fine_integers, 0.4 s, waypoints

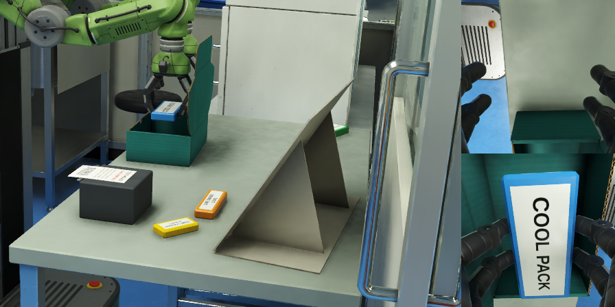R 439 -123 907, 1 0 -100, -100 -5 -1, 55, tips 18 -32 146, 18 39 146, -18 40 147, -18 -31 146. L 396 122 920, 0 0 -100, 100 2 0, 101, tips 18 58 147, 18 -58 147, -18 -58 147, -18 58 146. Base. Camera 932 -1877 1342, -18 94 -29, 98 20 6
43915,-12343,90743,-22737,21592,-59,5523,1804,-3183,14609,1842,3940,14649,-1842,4018,14674,-1842,-3101,14581,39586,12233,91955,22006,22384,46,10054,1849,5831,14680,1842,-5824,14672,-1842,-5792,14654,-1842,5761,14642,0,0,0

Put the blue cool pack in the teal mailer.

43489,-12494,83367,-22854,21505,-24,4045,1804,-2298,14408,1842,2755,14554,-1842,2687,14560,-1842,-1748,14266,39582,12225,91947,22013,22391,46,10055,1854,5839,14597,1842,-5843,14643,-1842,-5827,14649,-1842,5796,14637,-1,0,-2
